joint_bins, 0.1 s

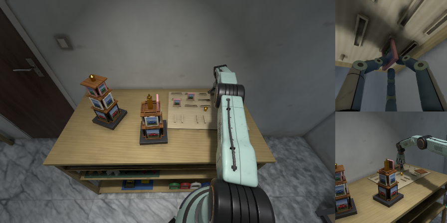R joints 46 75 32 -14 50 -4, 494 -621 81, 6 -42 -91, 82 -50 29, 23, tips 0 -19 147, 17 9 147, -17 10 146. Torso joints 312. Base. Head -34 47. Camera 35 166 764, 56 -38 -74, -56 -83 0

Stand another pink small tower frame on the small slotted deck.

128 129 129 128 127 128 26 128 129 128 127 127 128 129 128 128 128 128 128 128 128 128
